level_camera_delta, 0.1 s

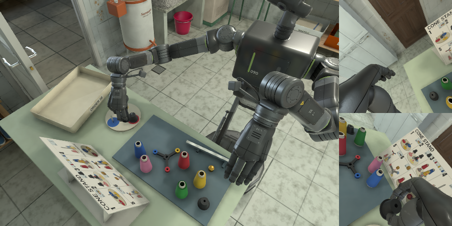R -210 775 614, 1 100 0, -9 0 -100, 27, tips 15 24 124, 24 66 125, 7 66 125, -10 42 56, -22 42 51. L 182 561 282, 0 100 0, 56 0 83, 96, tips 15 12 123, 21 -106 124, 4 -106 125, -13 -107 122, -28 -104 102. Camera 941, -1 78 63, 100 1 0

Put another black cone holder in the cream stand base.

R455514534500504501485t502520494i499489497m499491496r500500500l500500500 L500500500500500500500
